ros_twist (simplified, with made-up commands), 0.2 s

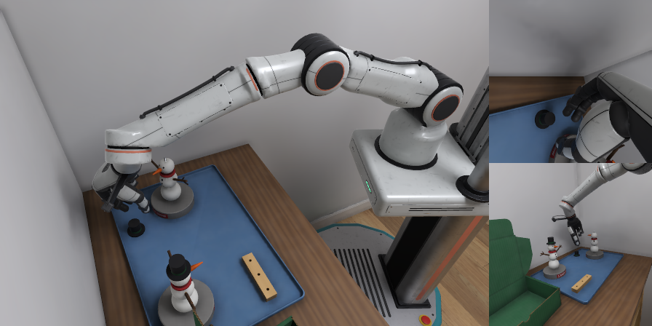R 817 133 110, -26 -18 -95, 90 -41 -17, 41, tips 22 35 176, 33 98 178, 9 98 177, -14 57 93, -30 55 84. Base. Camera 544 743 814, -2 -74 -67, -100 2 1

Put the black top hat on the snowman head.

twist: {linear: {x: 0.041, y: 0.008, z: -0.073}, angular: {x: 0.61, y: -0.36, z: -1.02}}
gripper: {position: 0.042}
thumb: {thumb_x: 0.000, thumb_y: 0.000, thumb_z: 0.000}
index: {index_x: 0.000, index_y: 0.000, index_z: 0.000}
middle: {middle_x: 0.000, middle_y: 0.000, middle_z: 0.000}
ring: {ring_x: 0.000, ring_y: -0.005, ring_z: 0.002}
little: {little_x: 0.000, little_y: 0.000, little_z: 0.000}
cmd_vel: {linear: {x: 0.000, y: 0.000}, angular: {z: 0.00}}
